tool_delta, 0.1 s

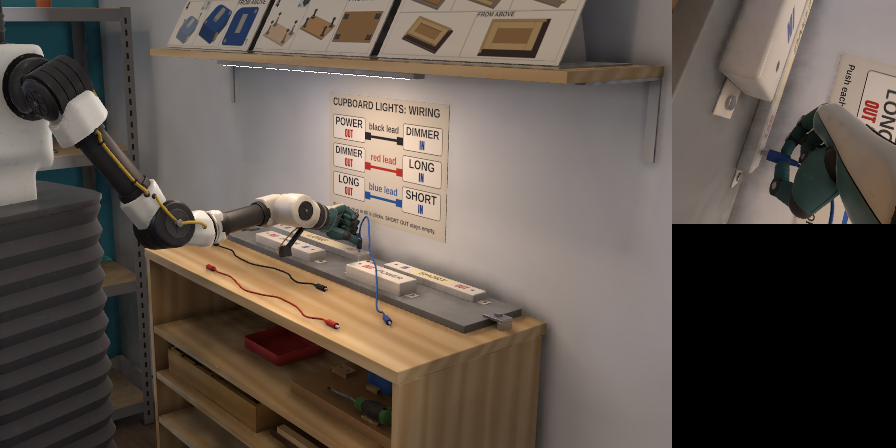R 65 508 1916, 88 47 8, -8 -2 100, 1, tips 18 34 106, 19 56 108, 6 45 63, -10 43 56, -22 42 51. Base. Camera 568, 0 24 97, 100 0 0

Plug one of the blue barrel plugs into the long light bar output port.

R505499502500500500499t501508496i502492496m500500500r500500500l501500500 B500500500
